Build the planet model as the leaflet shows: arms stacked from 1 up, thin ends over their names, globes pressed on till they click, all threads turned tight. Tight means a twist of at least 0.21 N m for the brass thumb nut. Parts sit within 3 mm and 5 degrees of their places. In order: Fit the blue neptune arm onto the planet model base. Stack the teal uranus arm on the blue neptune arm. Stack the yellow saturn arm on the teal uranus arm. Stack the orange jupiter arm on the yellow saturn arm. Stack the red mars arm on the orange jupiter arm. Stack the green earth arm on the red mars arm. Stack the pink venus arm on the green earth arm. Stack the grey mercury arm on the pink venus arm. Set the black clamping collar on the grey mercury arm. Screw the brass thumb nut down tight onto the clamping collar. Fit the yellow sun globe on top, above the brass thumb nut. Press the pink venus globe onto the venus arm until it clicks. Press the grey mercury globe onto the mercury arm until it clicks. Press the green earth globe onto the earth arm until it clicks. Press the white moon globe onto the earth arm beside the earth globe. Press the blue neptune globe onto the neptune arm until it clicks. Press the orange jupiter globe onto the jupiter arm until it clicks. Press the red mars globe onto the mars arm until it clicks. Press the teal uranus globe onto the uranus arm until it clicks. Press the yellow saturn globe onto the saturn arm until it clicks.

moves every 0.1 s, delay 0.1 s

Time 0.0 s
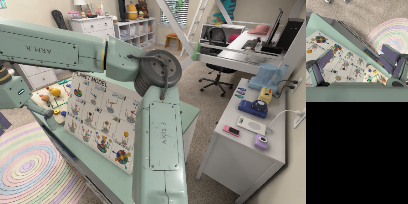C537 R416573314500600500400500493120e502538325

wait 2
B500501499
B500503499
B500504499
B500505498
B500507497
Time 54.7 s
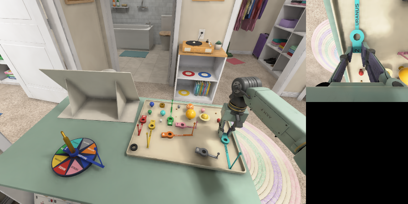C537 R583626357500600500403500524024e586571267

R500500500500500500494
hold
hold
hold
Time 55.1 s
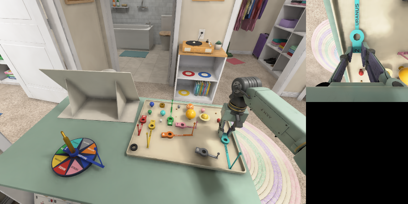C537 R583626357500600500403500524023e586571267

hold
R500495500
R500488500
R498477499
R494468497500501500500
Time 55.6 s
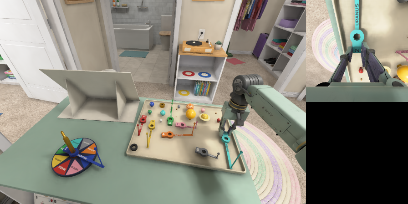C537 R583623357500600500403500524023e586570267

R485463493500505500500
R477465489500510500500
R465468484499515500500
R457473481499519501500
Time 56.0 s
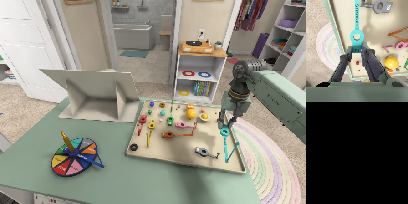C537 R575608354501600501406501534023e585562265

R450478479500523501500
R447484478500525501500
R445488479499527501500
R445490480499529501500
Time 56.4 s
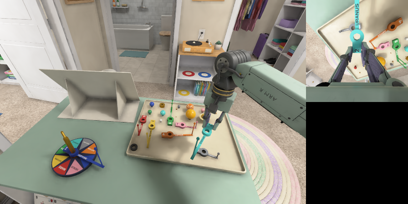C537 R554599345501600501423500564023e584554261

R444492481499531501500
R444493482500531501500e493486508
R444494483500532501500e495496516
R446494485500532501500e494499522
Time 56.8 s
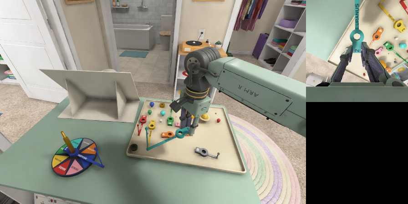C537 R530595336501600500459500591023e581545262

R445493486499532501500e492498527
R443493486500533501500e488496532
R444493488500533501500e486499537
R444493489500532501500e482497540
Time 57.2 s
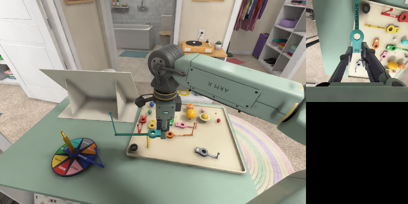C537 R506592330501600500507500600023e577544273

R444493490500531501500e477500545
R443493491500531501500e472501547
R441493492500531501500e466499548
R442493493500530501500e461497545
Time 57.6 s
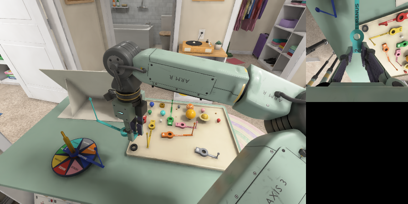C537 R485590326501600500546500589023e566543292

R441493494500529501500e456499544
R441494495500527501500e451501542
R441494496500524501500e447503539
R439494497500522501500e443501534
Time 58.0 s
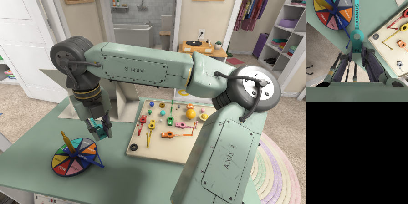C537 R456587323501600499581500559023e547542311

R443496498501518501500e446497524
R449497499501513501500e450503521
R458499500501507501500e459506516
R468502501
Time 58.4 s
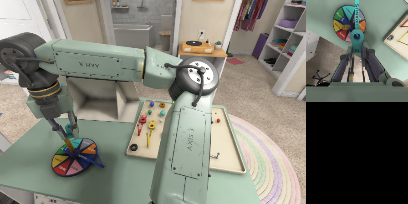C537 R435585322500600500592500539023e523542323

R480504501
R489504501
R495503501
hold
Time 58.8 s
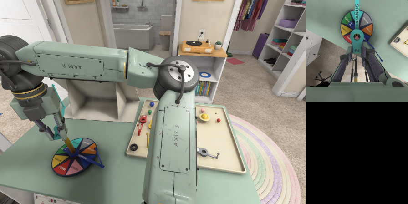C537 R425586323500600500593500538023e513542326

hold
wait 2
R501503500
R501507500
R500511500
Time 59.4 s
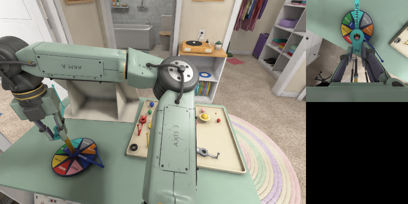C537 R424587323500600500593500538023e513543326

R500513500
R500514500
R500515500
R500515500
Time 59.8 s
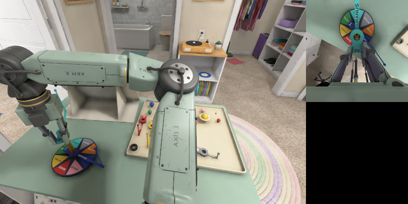C537 R425592323500600500593500538023e514545327

R500515500
R500518500
R500522500
R500526500
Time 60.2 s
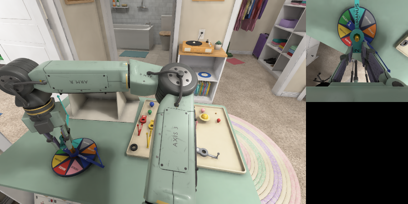C537 R424600323500600500593500538023e514548328

R500529500
R500527500
R500524500
R500520500e500513504
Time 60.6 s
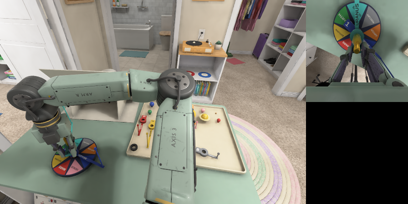C537 R424611323500600500593500538023e515552330

R500515500
R500510500
R500505500
hold
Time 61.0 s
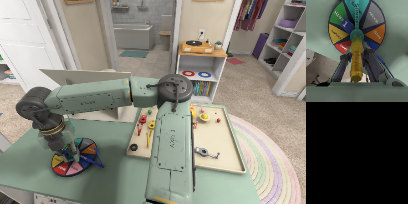C537 R424618323500600500593500538023e515556331

hold
R500501500499500500510
hold
hold
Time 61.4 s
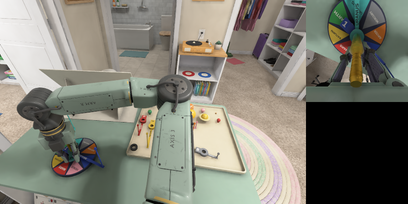C537 R424619323500600499593501538026e515557331

hold
hold
hold
R502495500
R505489501
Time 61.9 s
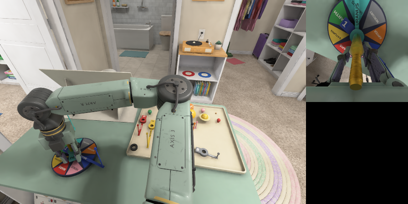C537 R424619323500600499593501538034e515557331

R514484502
R525482505500501500514
R539482509500503500500
R550482513500505500500
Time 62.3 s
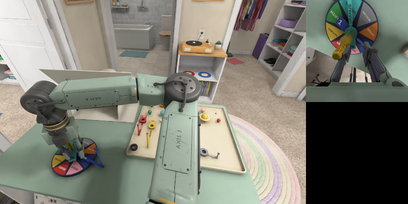C537 R430613324500600499593501537035e521554329

R555483517500506500500
R555485520500507499500
R554487524500508499500e543504476
R553488528500508499500
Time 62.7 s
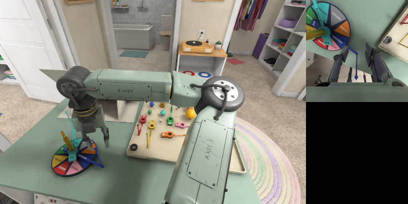C537 R453606331499600500596501529048e543553319

R551489532500507499500
R549489535500507499500
R547493539500507499500
R544498541500506499500
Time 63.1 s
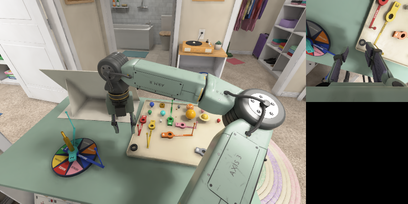C537 R476601344500600500598501518048e558555309

R539505541
R533513539501502500500
R526522533
R519529527
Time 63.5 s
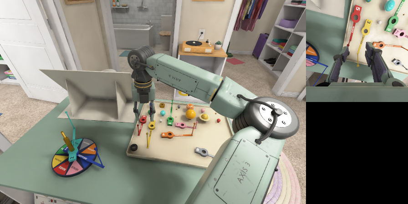C537 R493602361499600499599501512048e562559306

R511532518
R505530510e501519504
R501521504e500513503
R500513501
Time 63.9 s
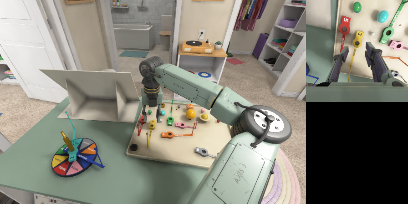C537 R499615369500600500599500511048e563566307

R500507500
hold
hold
hold
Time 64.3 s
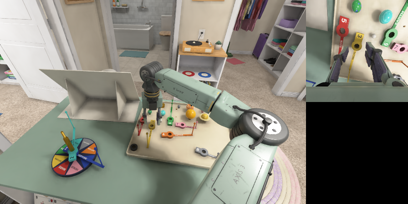C537 R499618370500600500599500511048e564568307

hold
R500503501
R500507501
R500513500
R500516499
R500513500
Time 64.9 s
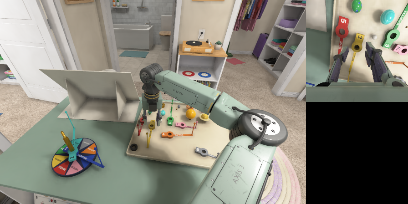C537 R499620370500600500599500511048e564569307

R499508500
R499504500
hold
hold
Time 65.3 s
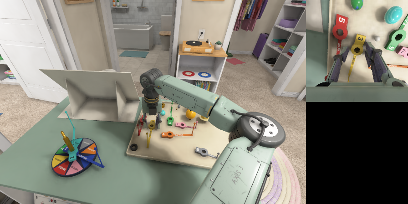C537 R499625370500600500599500511048e564571307

R501500500500500500481
hold
R500500500
hold
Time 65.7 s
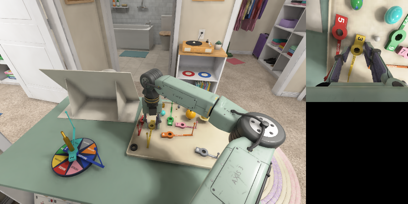C537 R499626370500600500599500511044e564571307

hold
hold
hold
R500500500500500500495
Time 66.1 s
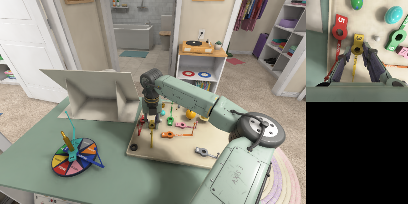C537 R499626370500600500599500511032e564571307

hold
hold
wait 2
R500495500
R500489500
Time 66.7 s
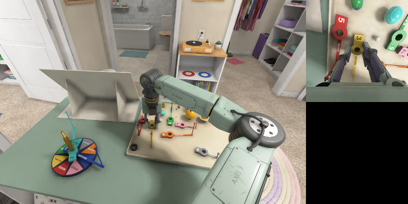C537 R499625370500600500599500511031e564571307

R499479498
R496470496500502500500
R491462489499509499500
R483459481499515500500
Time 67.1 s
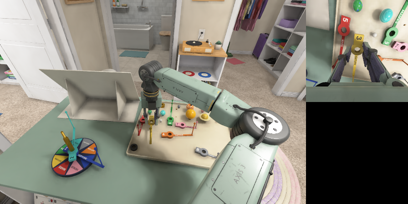C537 R498615368500600500600500508031e563567307

R476462474500520500500
R470466470500525500500
R465471468500528500500
R463475469499529500500
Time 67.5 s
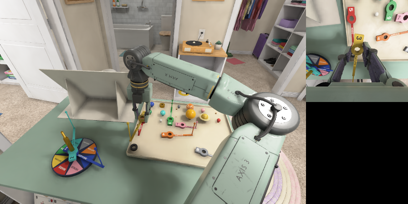C537 R487599357500600501597500476031e561555306

R460479470499530500500e481474505
R457481471500529500500e477477508
R454483473500529501500e473486514
R452484475500528501500e469496521
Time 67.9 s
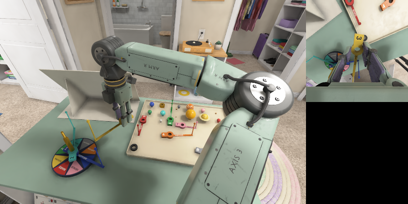C537 R469590344501600501578500437031e552544308

R451485479499524500500e464496522
R448485481499521500500e457489519
R447487485500514500500e454496521
R445489487500508501500e451498520
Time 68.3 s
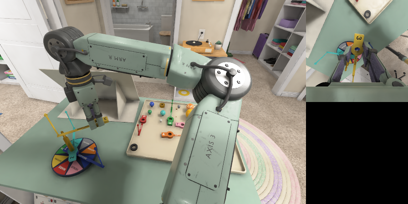C537 R447584335501600500553499415031e536540317

R449494490e454496514
R456499493e460495508
R465504497e468498506
R474509499e478502505
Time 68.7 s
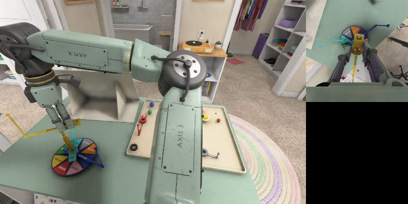C537 R426582331501600499549499413031e516538323

R486511500
R495509500
R499504500
R500501500
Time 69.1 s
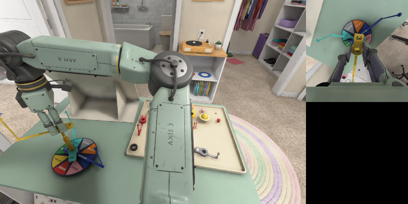C537 R421586331500600500549500413031e510539325

hold
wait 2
R500503500
R500508500
R500512500
